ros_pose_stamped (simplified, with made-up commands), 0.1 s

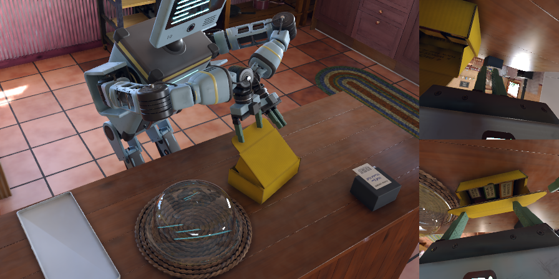R 520 -16 185, 32 3 -95, -4 100 2, 100. L 533 170 126, 86 -7 -51, 6 100 -3, 13. Base. Camera 1181 -1027 1104, -50 60 -63, 74 67 5
right_pose: {position: {x: 0.5196, y: -0.0159, z: 0.1846}, orientation: {x: -0.018, y: 0.987, z: 0.013, w: 0.162}}
right_gripper: {position: 0.1001}
left_pose: {position: {x: 0.5329, y: 0.1696, z: 0.1262}, orientation: {x: 0.020, y: 0.870, z: -0.029, w: 0.492}}
left_gripper: {position: 0.0130}
base: {forward: 0.0000, left: 0.0000, turn_left: 0.000}

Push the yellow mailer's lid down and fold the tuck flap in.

right_pose: {position: {x: 0.5116, y: -0.0170, z: 0.1716}, orientation: {x: -0.017, y: 0.990, z: 0.012, w: 0.138}}
left_pose: {position: {x: 0.5689, y: 0.1684, z: 0.1295}, orientation: {x: 0.061, y: 0.898, z: -0.042, w: 0.434}}
base: {forward: -0.0002, left: 0.0000, turn_left: 0.000}
